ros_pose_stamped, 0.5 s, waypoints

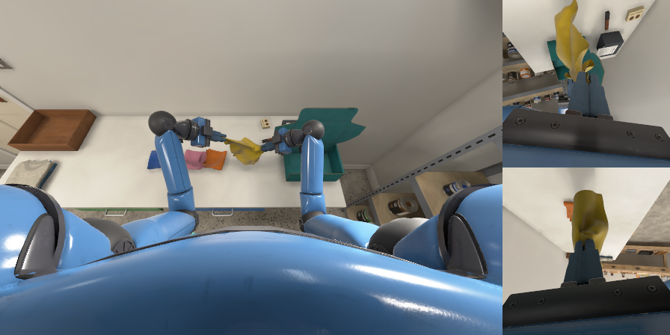R 505 -60 253, 16 69 -71, -98 0 -21, 2. L 500 116 334, 31 -64 -70, 91 -1 40, 5. Base. Head 0 63. Camera 93 0 872, 46 0 -89, 0 -100 0
right_pose: {position: {x: 0.5052, y: -0.0599, z: 0.2532}, orientation: {x: -0.679, y: 0.627, z: 0.190, w: 0.330}}
right_gripper: {position: 0.0023}
left_pose: {position: {x: 0.4996, y: 0.1161, z: 0.3344}, orientation: {x: 0.702, y: 0.599, z: -0.099, w: 0.373}}
left_gripper: {position: 0.0045}
base: {forward: 0.0000, left: 0.0000, turn_left: 0.000}
head: {pan: 0.000, tilt: 1.098}

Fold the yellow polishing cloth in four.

right_pose: {position: {x: 0.5057, y: -0.0652, z: 0.2442}, orientation: {x: -0.681, y: 0.632, z: 0.183, w: 0.321}}
right_gripper: {position: 0.0322}
left_pose: {position: {x: 0.5003, y: 0.1204, z: 0.3393}, orientation: {x: 0.700, y: 0.600, z: -0.102, w: 0.373}}
left_gripper: {position: 0.0000}
base: {forward: -0.0001, left: -0.0002, turn_left: 0.000}
